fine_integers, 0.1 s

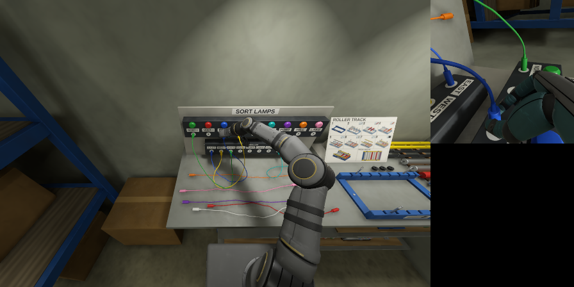R 660 111 230, 66 1 -75, -2 100 0, 3, tips 14 28 104, 13 51 105, 6 38 52. Base. Head 0 42. Camera 23 159 741, 75 0 -66, 0 -100 0
65997,11096,22961,-316,24221,54,320,1398,2841,10389,1311,5052,10480,574,3792,5223,0,0,0,13,7250

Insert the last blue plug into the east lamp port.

66232,10964,22895,-298,24200,42,0,1398,4641,9689,1611,3352,9680,572,3799,5224,10,-3,-1,19,7249
